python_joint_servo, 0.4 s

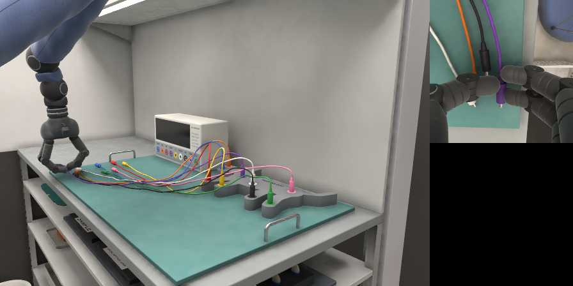R joints 131 12 -117 129 -53 16 43, 540 55 924, 7 2 -100, -94 32 -6, 2, tips 0 -13 158, 15 8 160, -15 14 159. Torso joints 555. Base. Camera -10 -1005 1230, 76 61 -19, 63 -78 0
arm.servo_j([2.280, 0.209, -2.048, 2.247, -0.923, 0.283, 0.745])
arm.gripper.move(0.002)
arm.move_thumb(0.000, -0.013, 0.158)
arm.move_index(0.015, 0.008, 0.160)
arm.move_middle(-0.015, 0.014, 0.159)
torso.move(0.555)
base.move(0.000, 0.000, 0.000)

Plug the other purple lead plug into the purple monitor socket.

arm.servo_j([2.284, 0.274, -2.091, 2.092, -0.989, 0.380, 0.930])
arm.gripper.move(0.000)
arm.move_thumb(0.000, 0.005, 0.146)
arm.move_index(0.015, -0.008, 0.150)
arm.move_middle(-0.015, 0.001, 0.152)
torso.move(0.554)
